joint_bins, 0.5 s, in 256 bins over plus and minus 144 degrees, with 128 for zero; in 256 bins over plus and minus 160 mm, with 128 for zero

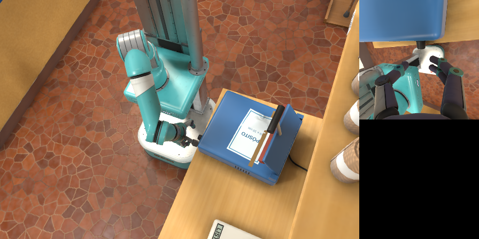R joints -37 24 103 4 80 8, 267 277 64, -41 21 -89, 90 -7 -44, 38, tips 0 -27 122, 10 26 123, -10 25 123. Torso joints 508. Camera 599 529 1107, -32 -27 -91, -40 91 -13

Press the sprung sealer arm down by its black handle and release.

128 127 128 128 128 127 94 128 128 128 128 128 128 128 128 128 128
